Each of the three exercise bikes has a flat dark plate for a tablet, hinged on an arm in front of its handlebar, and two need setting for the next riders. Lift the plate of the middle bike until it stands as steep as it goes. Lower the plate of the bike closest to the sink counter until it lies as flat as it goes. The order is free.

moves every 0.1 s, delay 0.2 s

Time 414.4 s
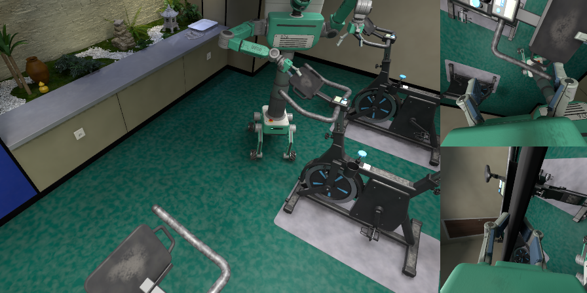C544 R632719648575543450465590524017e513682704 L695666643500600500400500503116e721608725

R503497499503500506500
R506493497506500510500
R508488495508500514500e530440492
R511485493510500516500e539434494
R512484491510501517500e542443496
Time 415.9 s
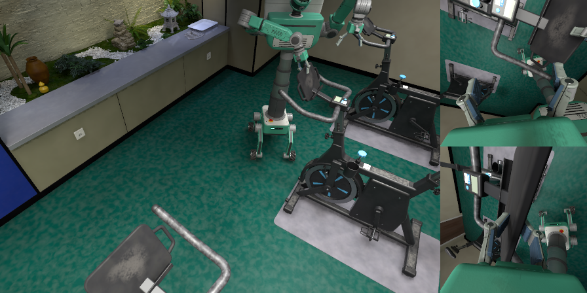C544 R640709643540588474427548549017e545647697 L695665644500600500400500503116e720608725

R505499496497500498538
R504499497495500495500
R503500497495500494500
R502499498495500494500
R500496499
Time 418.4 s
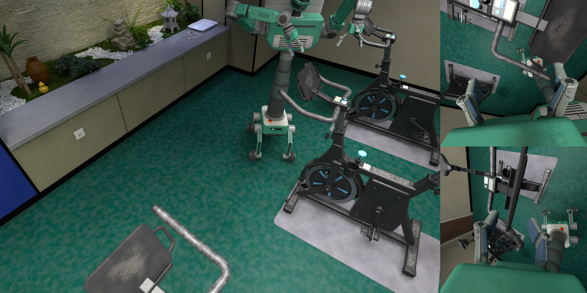C544 R622681651547582468431557545055e521638710 L694666641499600500400499503116e717608723

B528462500
B532457500
B535453501
B537449501
B539446501
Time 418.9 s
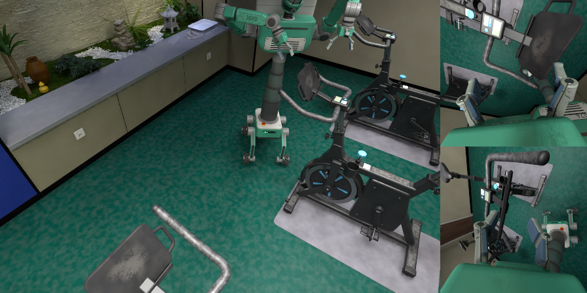C544 R602681638548582468432557545055e501639697 L674665628500600500400500503116e698608710

B541444501
B543442501
B544440500
B544440500
B543441501
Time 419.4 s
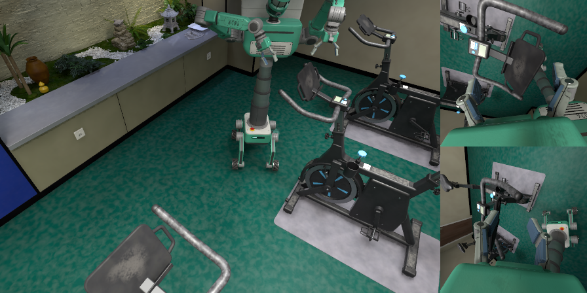C544 R574681618548582468431557545055e473639677 L645666608500600500400500502116e670608690

B543442501
B542443501
B540445501
B537448501
B535452501
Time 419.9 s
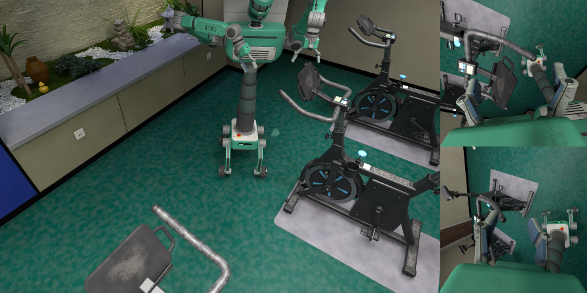C544 R542681596548582468431557545055e442638654 L614666586500600500400500502116e638608668

B532456500
B529461500
B525466501
B521472501
B516478500
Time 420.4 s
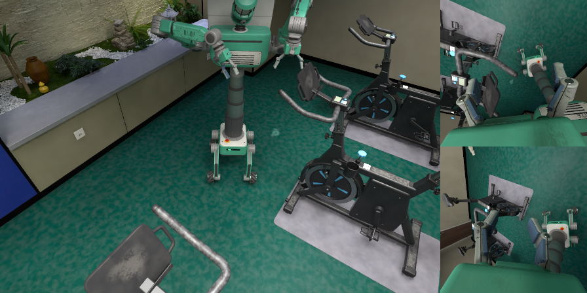C544 R517681578548582469431558545055e417638636 L588666569500600500400500502116e614608651

B512484500
B507490500
B503496500
B503498500
B508497500
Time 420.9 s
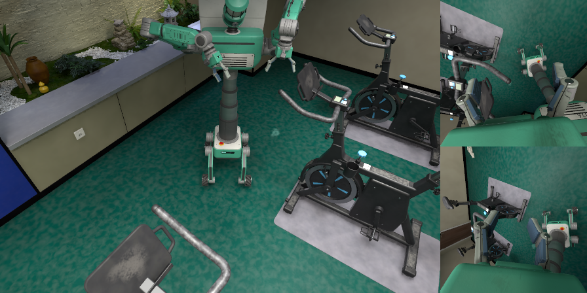C544 R506681570548582469431558544055e407638628 L578666561500600500400500502116e603608644

B514495500
B520493500
B525490500
B530488500
B536487500
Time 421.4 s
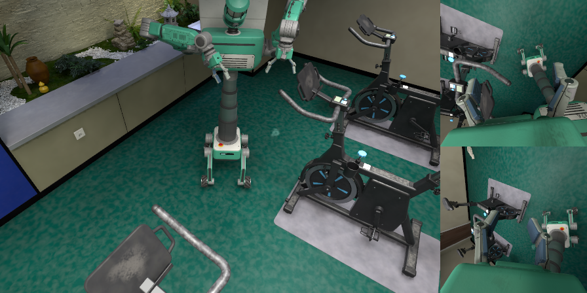C544 R505681565548582468431557544055e404638623 L577666556500600500400500502116e600608638

B541486500
B545485500
B549483499
B554481499
B558480500
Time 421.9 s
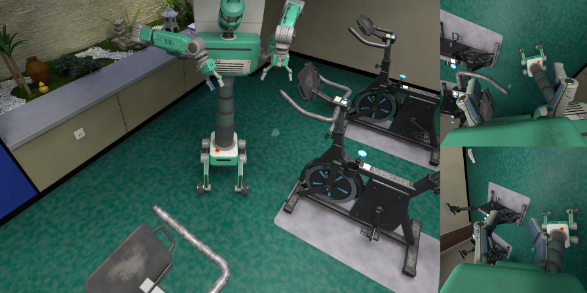C544 R497681546548582468431557544055e397638604 L569666537500600500400500502116e593608619

B561479500
B563477500
B566476500
B569476499
B570475499
